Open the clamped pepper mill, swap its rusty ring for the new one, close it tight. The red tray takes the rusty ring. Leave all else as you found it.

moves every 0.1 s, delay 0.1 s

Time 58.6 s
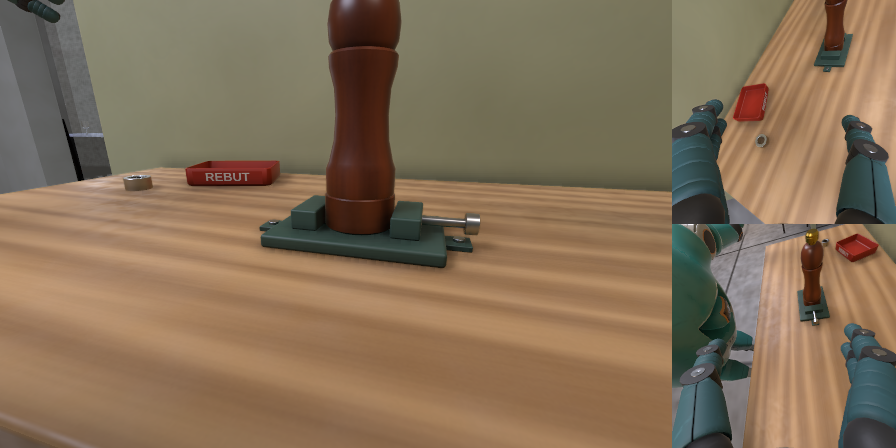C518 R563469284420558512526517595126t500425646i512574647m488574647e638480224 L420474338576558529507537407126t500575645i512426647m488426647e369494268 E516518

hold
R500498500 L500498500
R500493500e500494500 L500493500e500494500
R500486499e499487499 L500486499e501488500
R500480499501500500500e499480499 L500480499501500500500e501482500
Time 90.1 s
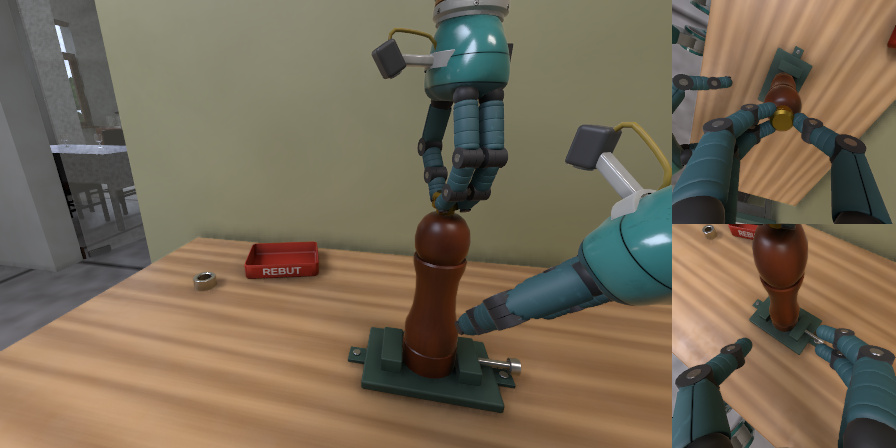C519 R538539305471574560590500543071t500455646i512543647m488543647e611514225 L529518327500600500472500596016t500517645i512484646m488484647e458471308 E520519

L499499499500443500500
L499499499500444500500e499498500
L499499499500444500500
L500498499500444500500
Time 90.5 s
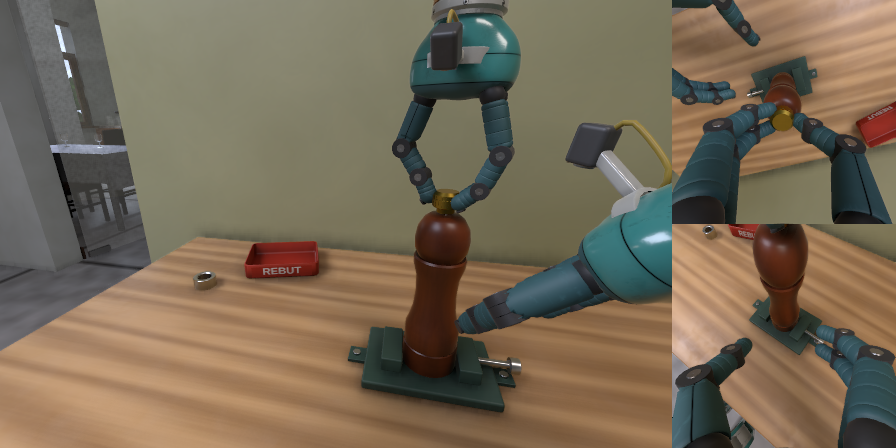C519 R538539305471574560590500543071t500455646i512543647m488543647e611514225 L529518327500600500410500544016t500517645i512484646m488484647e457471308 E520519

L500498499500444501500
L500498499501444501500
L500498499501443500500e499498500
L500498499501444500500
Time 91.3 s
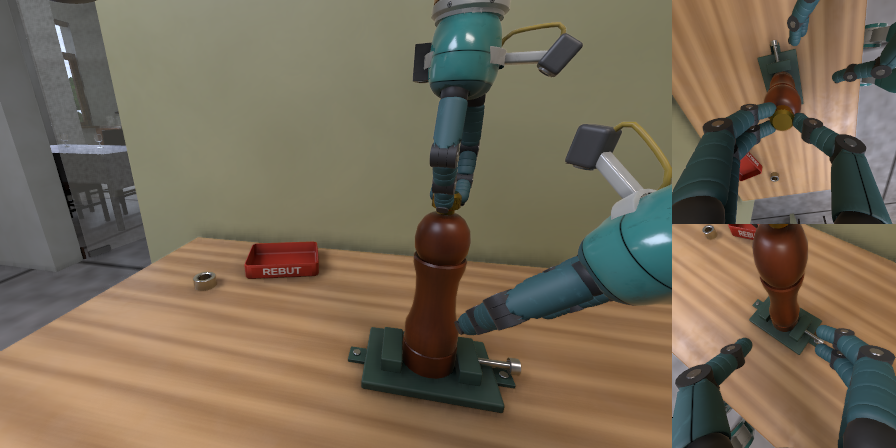C519 R538539305471574560590500543071t500455646i512543647m488543647e611514225 L529518326500600500464500407016t500517645i512484646m488484647e457472308 E520519

L501498500500444501500
L501498500501443501500
L501498500501443500500
L500498500501444500500e500498500
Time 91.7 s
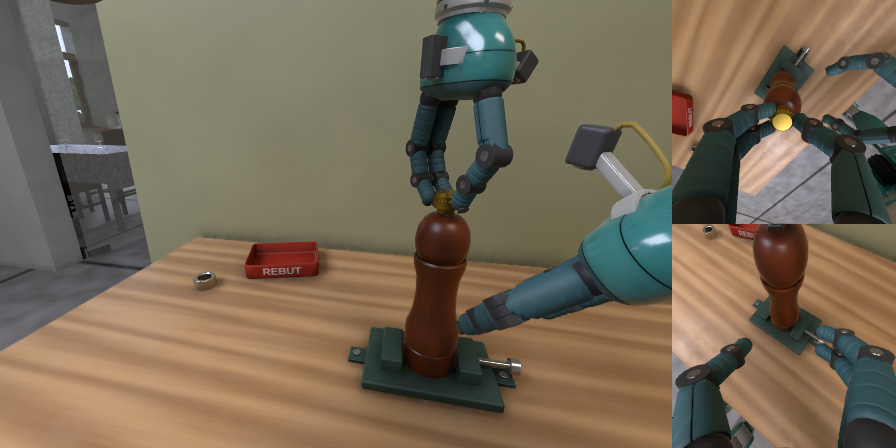C519 R538539305471574560590500543071t500455646i512543647m488543647e611514225 L529518326500600500546500411016t500517645i512484646m488484647e458472308 E520519

L500498501500444500500
L500498501500444500500
L500498501500456500500
L500498500500478501500
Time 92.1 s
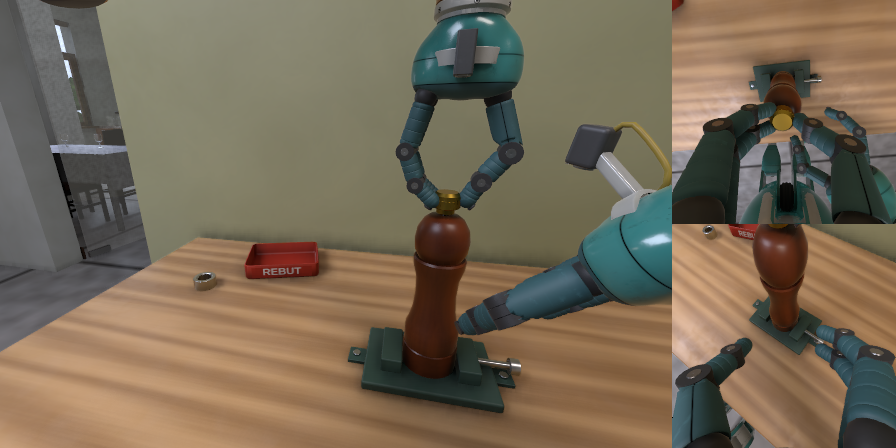C519 R538539305471574560590500543071t500455646i512543647m488543647e611514225 L530518326501600500596499474016t500517645i512484646m488484647e458473308 E520519

hold
hold
Lt500481492i500515495m500516494
Lt500493497i500505498m500505498
Lt500501500i500499500m500499500
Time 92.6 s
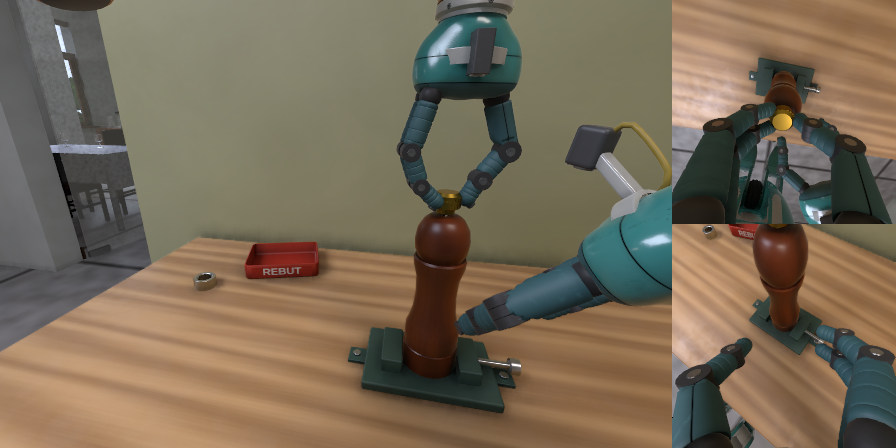C519 R538539305471574560590500543071t500455646i512543647m488543647e611514225 L530518326500600500600500493017t500517645i512483647m488484647e459473308 E520519

Lt500502500i500498500m500498500
Lt500503500i500497500m500497500
Lt500504500i500497500m500497500
Lt500506499i500495499m500494499
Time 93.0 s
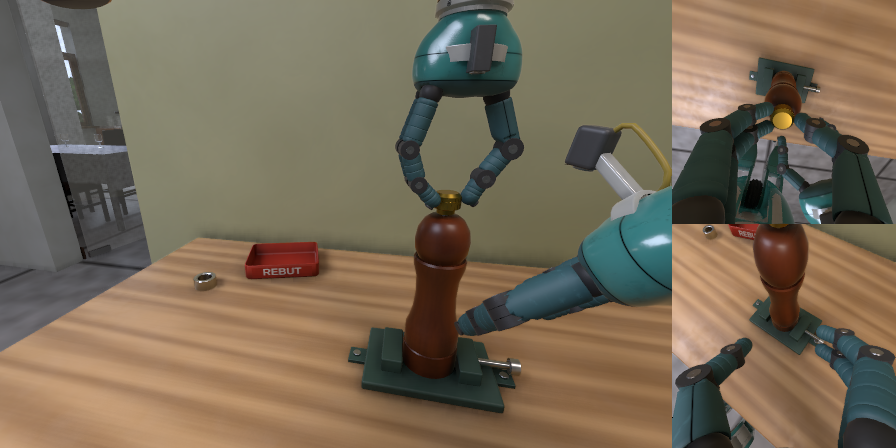C519 R538539305471574560590500543071t500455646i512543647m488543647e611514225 L530517326500600500600500493023t500521645i512480647m488481647e459473308 E520519

Lt500504500
L500500500i500497500
Lm500499500
L500500500500504500500
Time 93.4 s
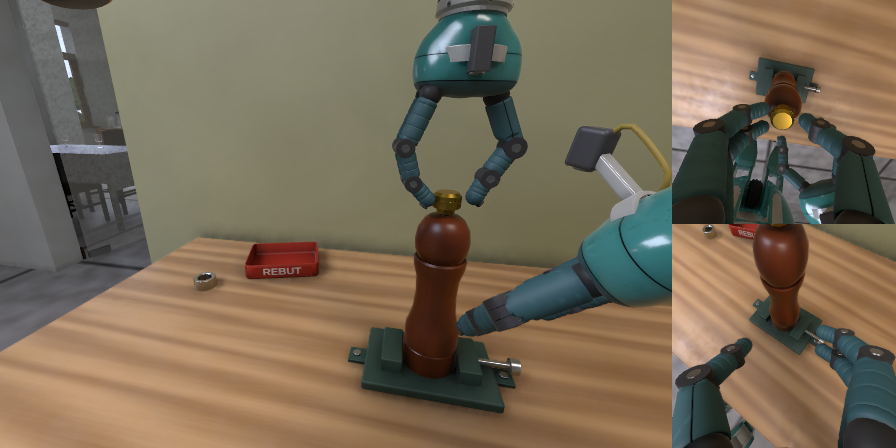C519 R538539305471575560590500543071t500455646i512543647m488543647e611514225 L530517326500600500600500493032t500525645i512476646m488476646e459473308 E520519

L500500500500523500500
L500500499500544499500
L499500499500554499500e497496501
L499500499500556500500
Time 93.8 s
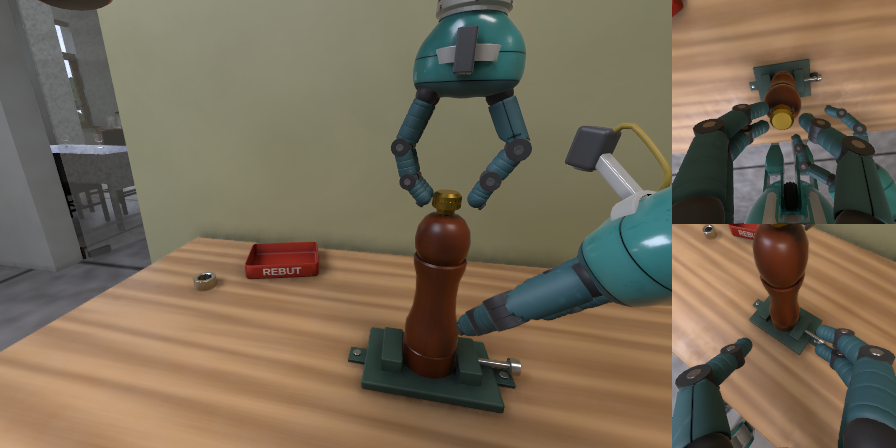C519 R538539305471574560590500543071t500455646i512543647m488543647e611514225 L530518326501600500587499451033t500525645i512475647m488476647e458473308 E520519

L499499500500556500500
L500500499499556500500
L499500500499557500500
L499500500500556500500
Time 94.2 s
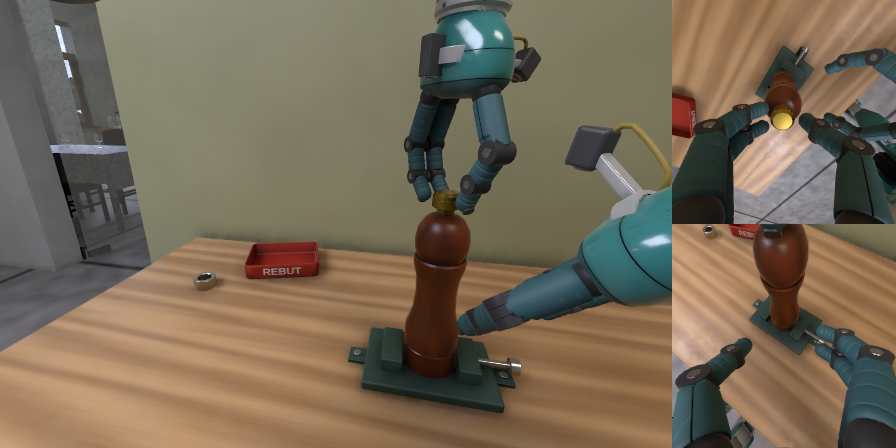C519 R538539305471574560590500543071t500455646i512543647m488543647e611514225 L529518326500600500523500403033t500525645i512475647m488476647e458472308 E520519

L499500500500556499500e498497501
L499500500499556499500
L499499500499556500500
L500500501500557500500
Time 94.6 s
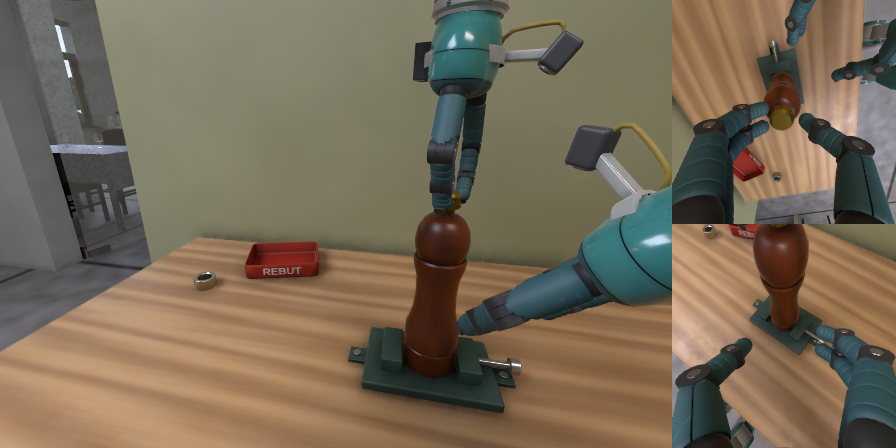C519 R538539305471574560590500543071t500455646i512543647m488543647e611514225 L529518326500600499444500417033t500525645i512475647m488476647e457472308 E520519

L500500501500557500500
L500500501500556500500e499497500
L500500501500556500500
L500500501499556500500
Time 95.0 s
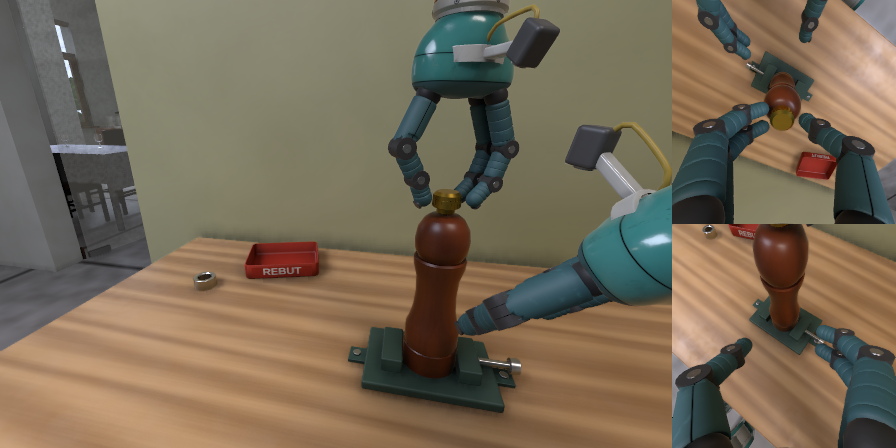C519 R538539305471574560590500543071t500455646i512543647m488543647e611514225 L529518326500600500401500487033t500525645i512475647m488476647e458471308 E520519

L500500501499556500500
L500500501500556499500
L500501501500557499500e499497500
L501501500500557500500
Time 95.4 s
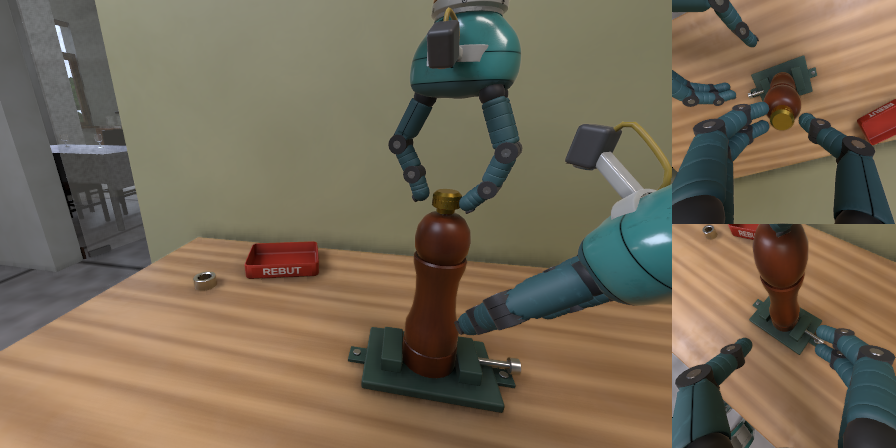C519 R538539305471574560590500543071t500455646i512543647m488543647e611514225 L529518327500600500424500564033t500525645i512475647m488476647e457471308 E520519

L501499500500556500500
L501501500499556500500
L501500501499556500500
L501500500500556500500
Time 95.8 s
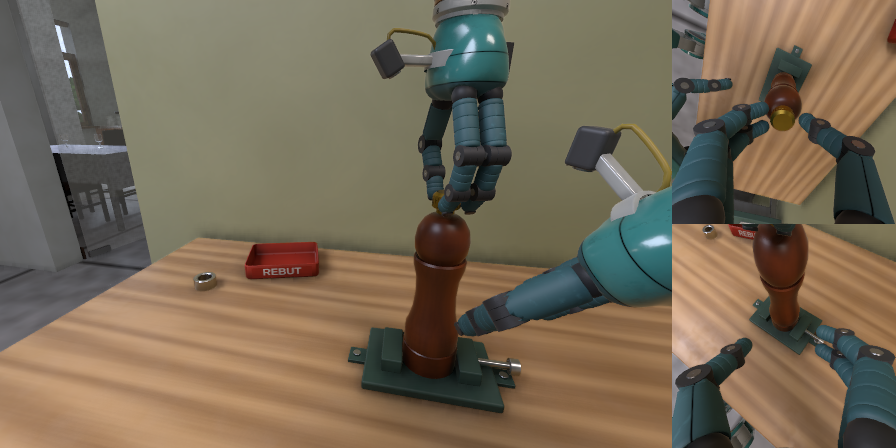C519 R538539305471574560590500543071t500455646i512543647m488543647e611514225 L529518327500600500496500600033t500525645i512475647m488476647e458471308 E520519

L501500499500556500500e499497501
L501500499500557500500
L500500500500557500500
L500499500499552499500
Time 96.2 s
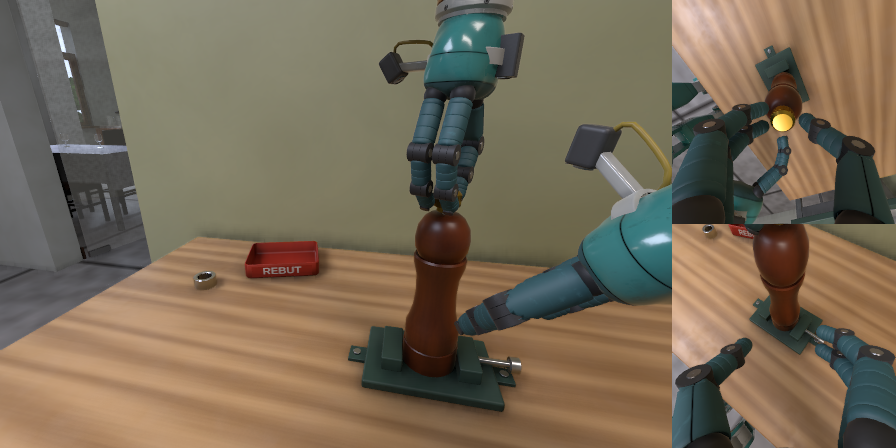C519 R538539305471575560590501543071t500455646i512543647m488543647e611514225 L530518327500600500571500570033t500525645i512475647m488476647e458470308 E520519

L500500499499533500500
L500500499500512500500
hold
hold
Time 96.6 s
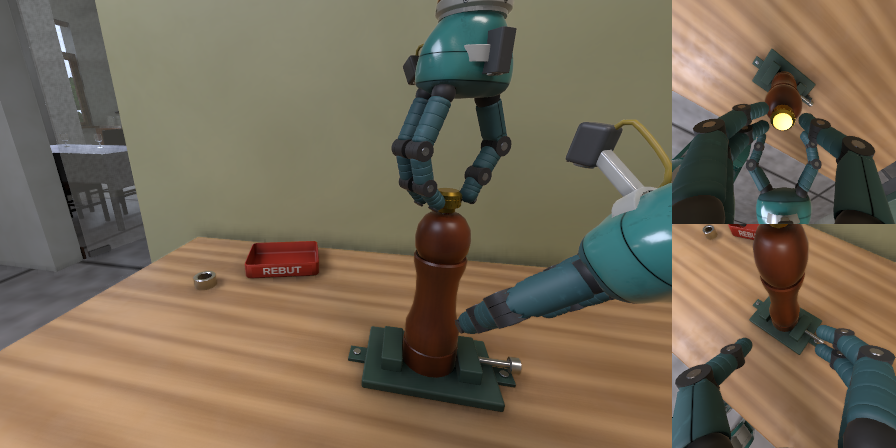C519 R538538305471574560590500543071t500455646i512543647m488543647e611514225 L530518327500600500593500537033t500525645i512475647m488476647e458470308 E520519

L500500501500500500500t500496500i500504500m500504500
Lt500495500i500505500m500505500
L500500500t500495500i500505500m500505500
Lt500495500i500505500m500505500
Lt500495500i500505500m500505500
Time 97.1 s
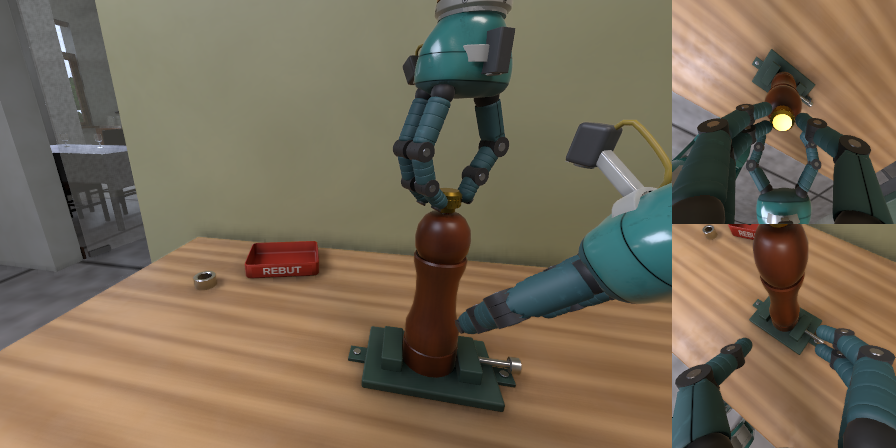C519 R538538305471574560590500543071t500455646i512543647m488543647e611514225 L530518327500600500593500536024t500521645i512480647m488480647e458470308 E520519

Lt500501500i500505500m500505500
Lt500495499i500504499m500504499
Lt500485494i500510496m500510496
Lt500476489i500517493m500517493
Lt500475487i500518492m500518492
L500500500500496500500t500475488i500519492m500519492
L500500500500477500500
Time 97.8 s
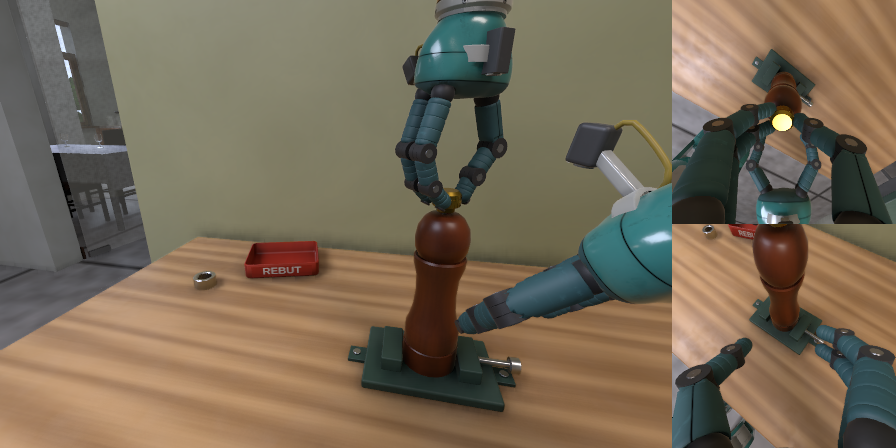C519 R538539305471574560590500543071t500455646i512543647m488543647e611514225 L530518327500600500593500537017t500517645i512484646m488483647e458470308 E520519

L499499500500456500500e500497499
L499499500500446500500
L499499500500444500500
L499499500500444500500
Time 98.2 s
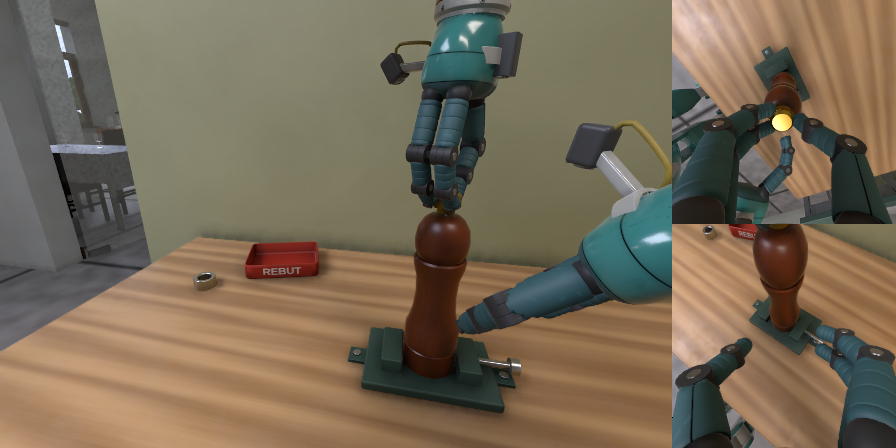C519 R538539305471574560590500543071t500455646i512543647m488543647e611514225 L529518327500600500561500579016t500517645i512484646m488484646e458470308 E520519

L499499500500444501500
L499499500500444501500e500498500
L499499499501444501500
L499499499501444500500
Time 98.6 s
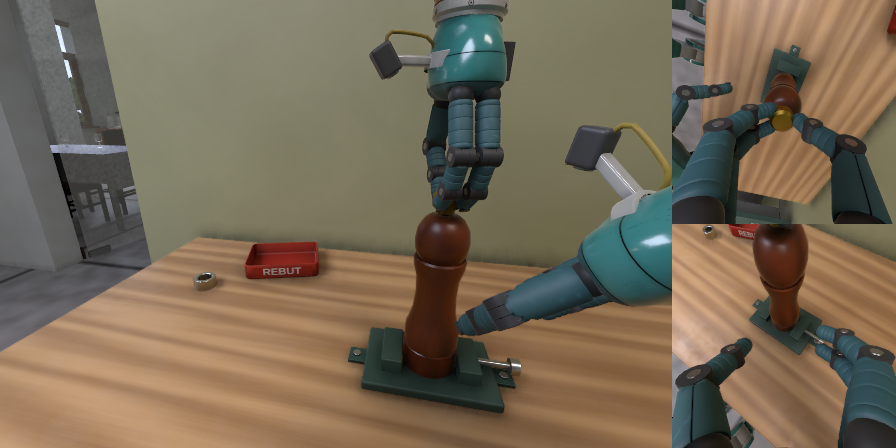C519 R538539305471574560590500543071t500455646i512543647m488543647e611514225 L529518327500600500483500598016t500517645i512484646m488484646e458471308 E520519

L499499499500444500500
L500499499500444500500e500498500
L500499499500444500500
L500499499501444500500
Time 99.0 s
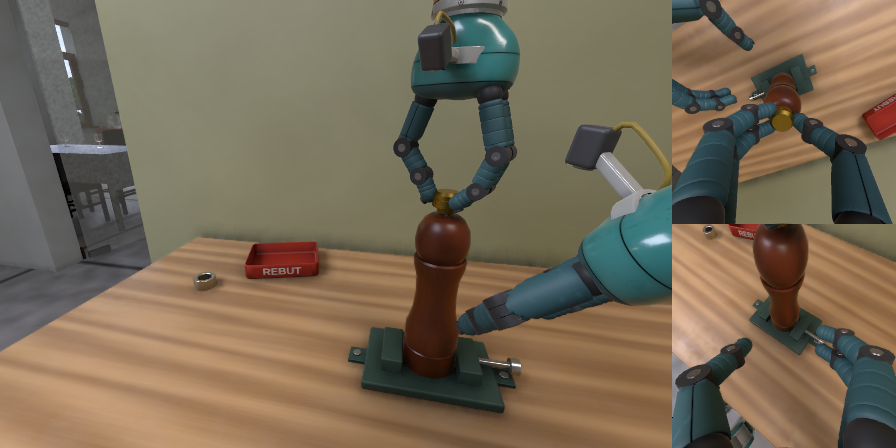C519 R538539305471574560590500543071t500455646i512543647m488543647e611514225 L529518327500600500415500553016t500517645i512484646m488484646e457471308 E520519

L500499499500444501500
L500499499500444501500
L500499499501443500500e499498500
L500499499501444500500
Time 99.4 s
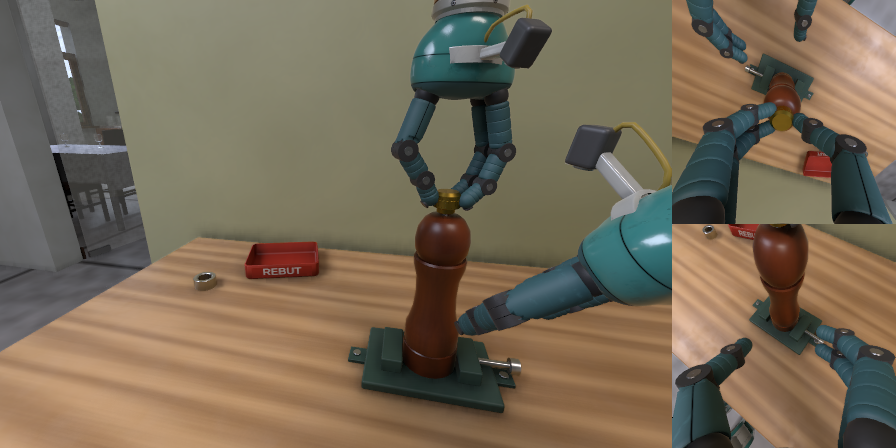C519 R538539305471574560590500543071t500455646i512543647m488543647e611514225 L529518326499600499404499474016t500517645i512484646m488483646e458472308 E520519

L501499500500444500500m500520491
L501499500500444500500
L501498500501443500500
L500499500501443501500e500498501
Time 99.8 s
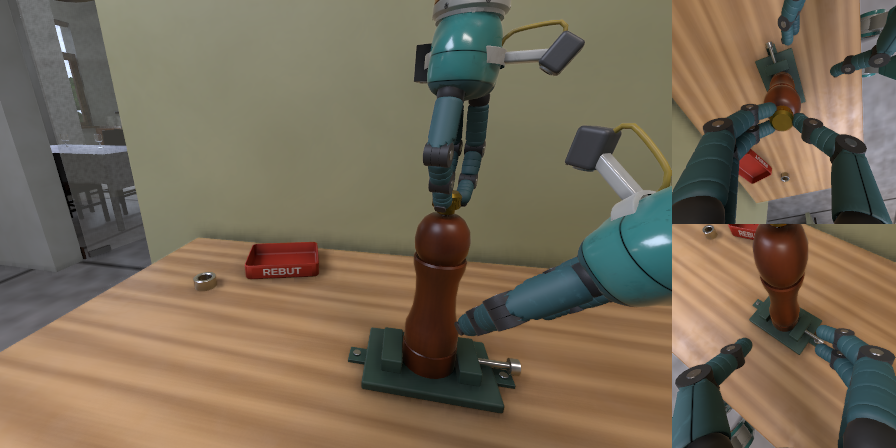C519 R538539305471574560590500543071t500455646i512543647m488543647e611514225 L529518326500600500454500411016t500517645i512484646m488484646e458472308 E520519

L500499500500444500500
L500499500500444500500
L500498500500444500500
L500499500500444501500e501498499
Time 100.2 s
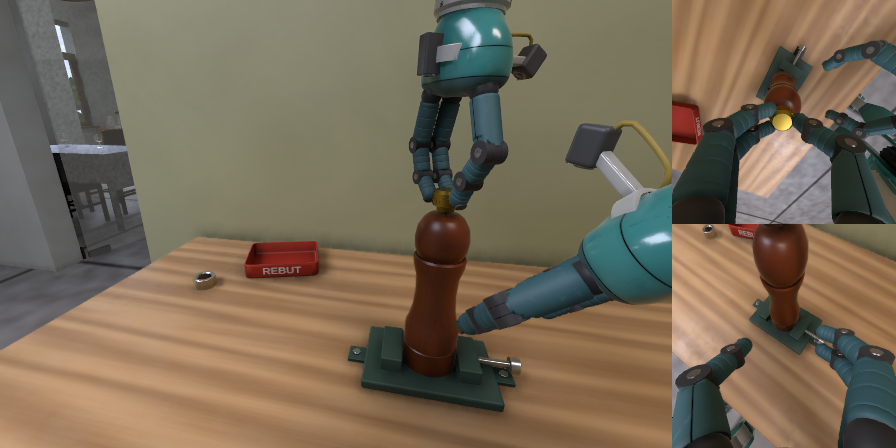C519 R538539305471574560590500543071t500455646i512543647m488543647e611514225 L529517326500600500535500406016t500517645i512484646m488484646e458472308 E520519

L500499501500443501500
L500499501501444501500
L500499500501448500500
L500498500500467500500
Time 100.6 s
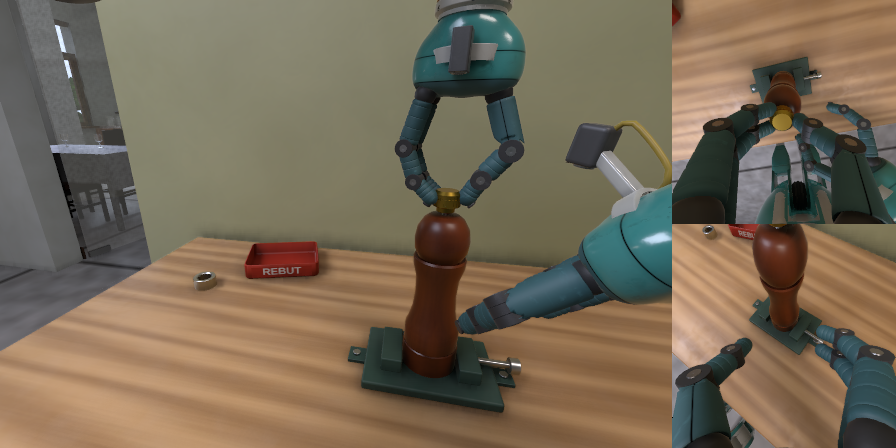C519 R538539305471574560590500543071t500455646i512543647m488543647e611514225 L530517326500600500593500463016t500517645i512484646m488484646e458472308 E520519

L500499500500488500500
hold
hold
Lt500482492i500515494m500516493
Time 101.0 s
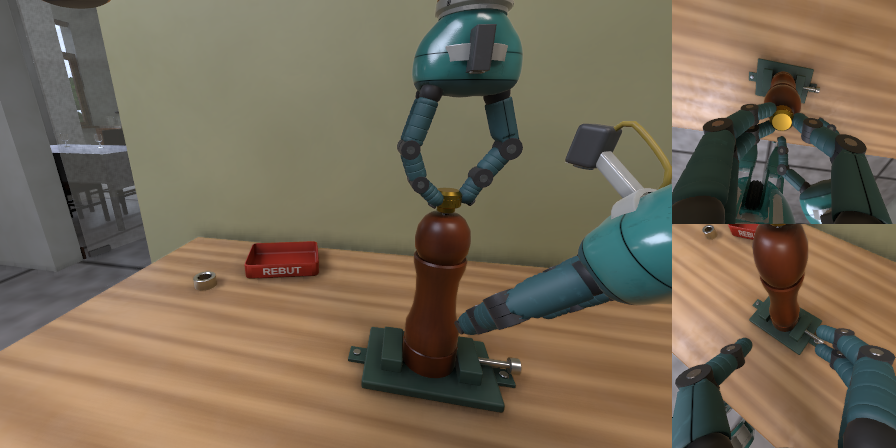C519 R538539305471574560590500543071t500455646i512543647m488543647e611514225 L530517326501600500600499492016t500517645i512484646m488483647e458473308 E520519

Lt500494498i500505498m500505498
Lt500501500i500499500m500499500
Lt500502500i500498500m500498500
Lt500503500i500497500m500497500
Lt500503500i500496500m500496500
Lt500505500i500494500m500495500
Li500496500
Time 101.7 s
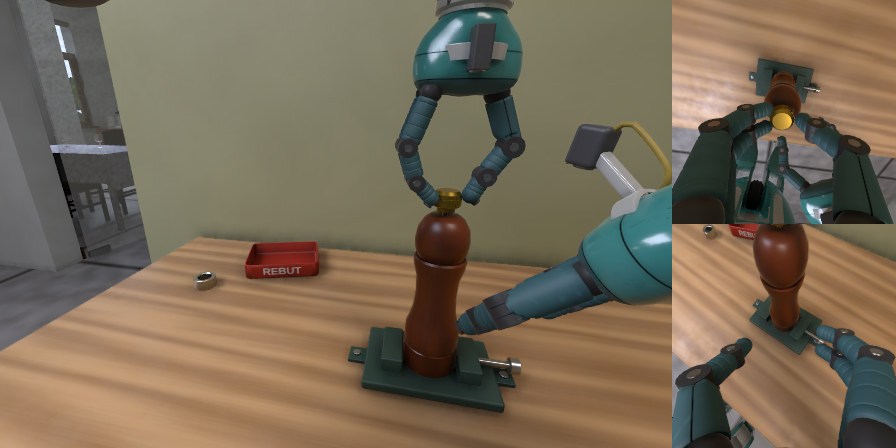C519 R538539305471574560590500543071t500455646i512543647m488543647e611514225 L530517326500600500600500491026t500521645i512479647m488479647e458473308 E520519

hold
hold
L500499500500503500500
L499500500500523500500
L499500499500544500500
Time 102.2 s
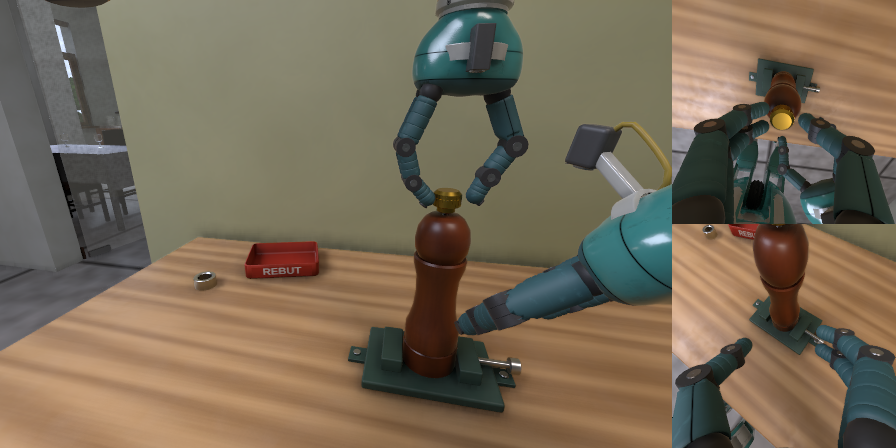C519 R538539305471574560590500543071t500455646i512543647m488543647e611514225 L530517326500600500599500490032t500525645i512476647m488476647e458473308 E520519

L499500499499554500500e499496500
L500500499499556500500
L500500500500556500500
L500500499500556499500
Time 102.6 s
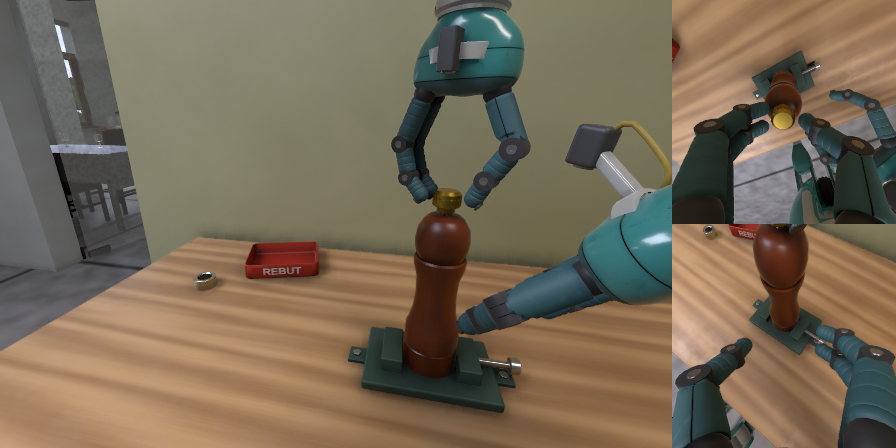C519 R538539305471574560590500543071t500455646i512543647m488543647e611514225 L529517326500600500567500426032t500525645i512476647m488476647e458472308 E520519

L499500499499556499500
L499500500499556500500
L499500500500556500500e499496500
L499500500500557500500
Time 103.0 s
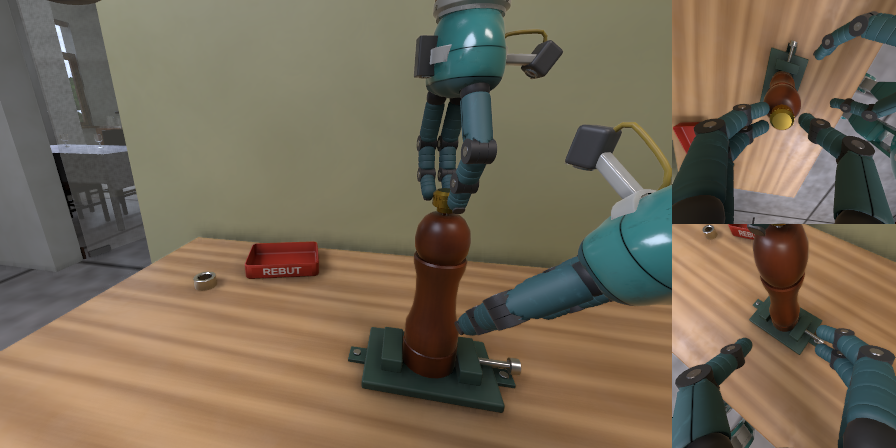C519 R538539305471574560590500543071t500455646i512543647m488543647e611514225 L529517326500600499492499400032t500525645i512476647m488476647e458472308 E520519

L499500501500556500500
L499501501499555500500
L500500501499556499500
L500500501500557499500e499497500
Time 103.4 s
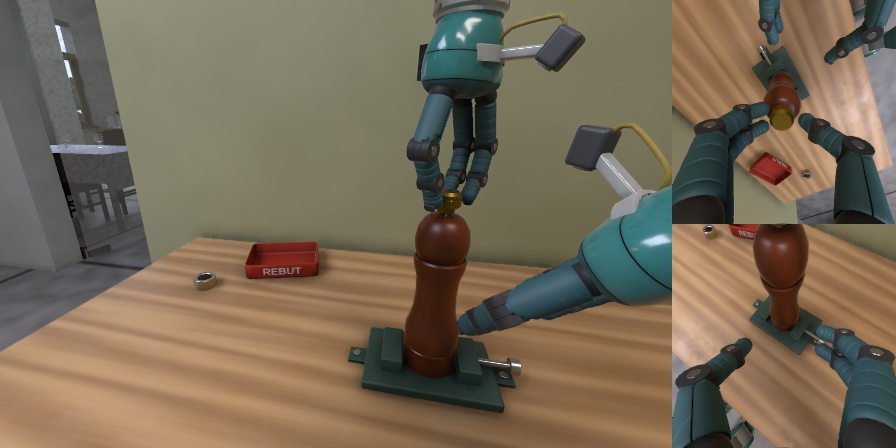C519 R538539305471574560590500543071t500455646i512543647m488543647e611514225 L529518326500600500421499439032t500525645i512476647m488476647e458471308 E520519

L500500501500557500500
L500499501500556500500
L500501501499556500500
L500500501500556500500
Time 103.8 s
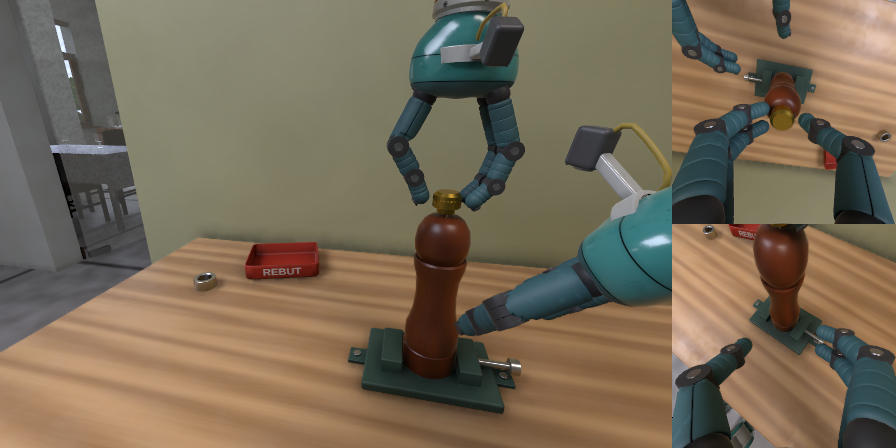C519 R538539305471574560590500543071t500455646i512543647m488543647e611514225 L529518327500600500402500518032t500525645i512476647m488476647e458471308 E520519

L501500501500556499500
L501500500500557499500e500497501
L501501500500556500500
L501500501500556500500
